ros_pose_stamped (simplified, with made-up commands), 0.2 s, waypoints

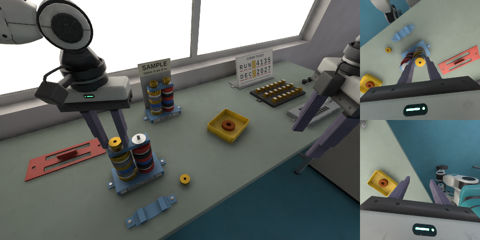R 377 -320 1052, 0 0 -100, -98 21 0, 69. L 428 138 1023, 0 0 -100, -2 100 0, 39. Base. Head -4 41. Camera 154 -6 1327, 75 -6 -66, -8 -100 0
right_pose: {position: {x: 0.3769, y: -0.3201, z: 1.0523}, orientation: {x: 0.627, y: -0.779, z: 0.000, w: 0.000}}
right_gripper: {position: 0.0694}
left_pose: {position: {x: 0.4278, y: 0.1376, z: 1.0230}, orientation: {x: -0.011, y: 1.000, z: -0.001, w: 0.002}}
left_gripper: {position: 0.0390}
base: {forward: 0.0000, left: 0.0000, turn_left: 0.000}
head: {pan: -0.076, tilt: 0.722}

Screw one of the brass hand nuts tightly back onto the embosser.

right_pose: {position: {x: 0.3768, y: -0.3203, z: 1.0521}, orientation: {x: 0.627, y: -0.779, z: 0.000, w: 0.000}}
left_pose: {position: {x: 0.4278, y: 0.1371, z: 1.0232}, orientation: {x: -0.253, y: 0.967, z: 0.000, w: 0.002}}
base: {forward: 0.0002, left: 0.0000, turn_left: 0.000}
